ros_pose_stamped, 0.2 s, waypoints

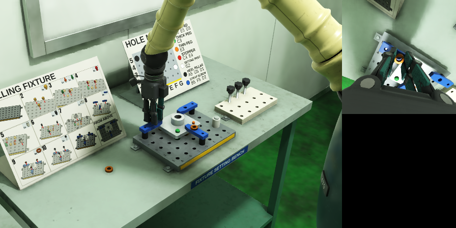R 642 -518 96, 0 0 -100, -42 -91 0, 22. Camera 488 776 913, 6 -85 -53, -100 -9 3
pose: {position: {x: 0.6422, y: -0.5178, z: 0.0959}, orientation: {x: 0.976, y: -0.217, z: 0.001, w: 0.001}}
gripper: {position: 0.0223}

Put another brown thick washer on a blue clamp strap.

pose: {position: {x: 0.6419, y: -0.5179, z: 0.0920}, orientation: {x: 0.976, y: -0.217, z: 0.002, w: 0.000}}
gripper: {position: 0.0000}
